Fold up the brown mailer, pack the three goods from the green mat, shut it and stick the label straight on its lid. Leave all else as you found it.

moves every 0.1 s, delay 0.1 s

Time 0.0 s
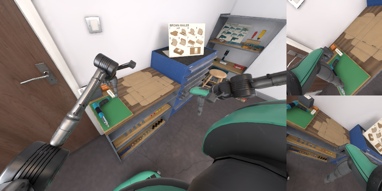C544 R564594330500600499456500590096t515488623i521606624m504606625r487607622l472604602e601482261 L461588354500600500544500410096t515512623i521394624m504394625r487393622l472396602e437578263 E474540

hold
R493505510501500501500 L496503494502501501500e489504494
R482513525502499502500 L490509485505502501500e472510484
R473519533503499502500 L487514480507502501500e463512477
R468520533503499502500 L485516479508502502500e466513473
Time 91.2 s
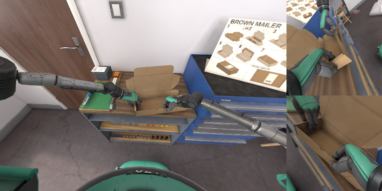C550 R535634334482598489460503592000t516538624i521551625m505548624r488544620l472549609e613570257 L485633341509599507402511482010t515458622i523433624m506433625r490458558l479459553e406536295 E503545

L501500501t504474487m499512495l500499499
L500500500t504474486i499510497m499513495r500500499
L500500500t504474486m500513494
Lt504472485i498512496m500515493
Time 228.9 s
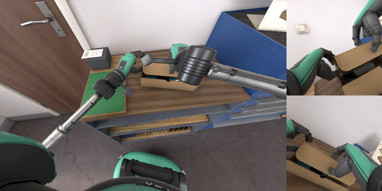C556 R526569333503590543515457589037t515519624i524570626m506571625r490540566l478539559e603549265 L496574347557555561482581443028t513474624i524428625m506435625r490459565l479460559e404590248 E512542

R501505499511499498500t501508499i500498499m500499499r500500499 L495497500m500493500
R501505500510500498500r500500497l501500498e502503496 L490495500t503504500
R501505500510500498500t500507499i500497499m500497500e501502498 L487494501t503503500
R501504500510500498500i499496500r500500497l500500497 L486494502t502501500i500499500
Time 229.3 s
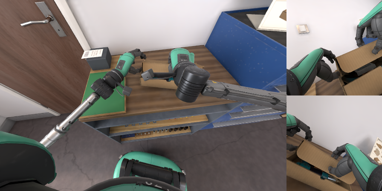C556 R526570333505582557513443581031t516523624i524569625m506570624r490540564l479539558e604551263 L493573347557555561482581443038t515480624i524427625m506427625r490460566l479461560e401587248 E512542

R501506500510500498500r500501498l500501498 L485495503498498501500
R501506500510500498500i499495499 L485494504497496502500t500499500
R500507499510500498500i500496499 L485494504496495502500
R501508499510500498500 L483494505496495503500
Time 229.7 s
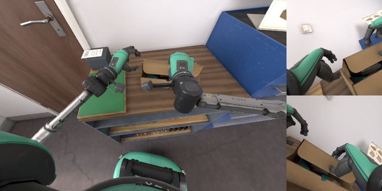C556 R526571333507573568511432572028t516525623i523567625m506569625r490541562l479540556e604553262 L486570348554558561483578440039t516480624i524426625m506427625r490460566l479461560e396583248 E512542

R501511499510501498500 L475491510494493504500
R500512498509501498500 L467489516492491506500t499500500e479472512
R500511497505500499500 L464489520491490506500e479468514
R500509497t500503500i499495499m500497499r500500499 L466491521492490505500e483471513
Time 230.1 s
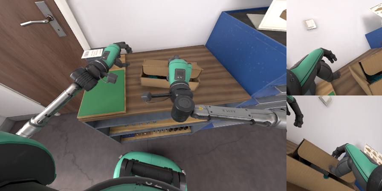C556 R526575332509563577510422562027t515526623i524567625m506568625r490541562l479540556e604557260 L474567353543567560485571431039t515480624i524426625m506426625r490460566l479461560e388573252 E512542

R500508498499500500500 L478494513e492482508
R500507498497500500500 L492497505499498501500
Rt500504499
Rt500505499i500496499m500498500
